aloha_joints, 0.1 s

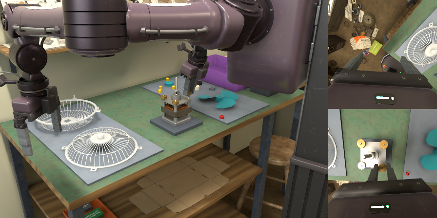R joints 103 38 -117 129 -70 -19 5, 389 -135 142, 26 -3 -97, -13 -99 -1, 23. L joints 114 76 -119 93 -84 6 125, 443 462 196, 0 0 -100, 33 -95 0, 110. Torso joints 778. Base. Camera -218 866 589, 54 -74 -41, -81 -58 -1
[1.998, 1.320, -2.078, 1.624, -1.468, 0.098, 2.187, 1.00, 1.797, 0.658, -2.048, 2.249, -1.215, -0.328, 0.096, 0.21, 0.778, 0.000, 0.000, 0.000]

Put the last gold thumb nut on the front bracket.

[1.998, 1.320, -2.078, 1.625, -1.468, 0.098, 2.187, 1.00, 1.783, 0.658, -2.057, 2.242, -1.204, -0.345, 0.087, 0.00, 0.778, 0.000, 0.000, 0.000]
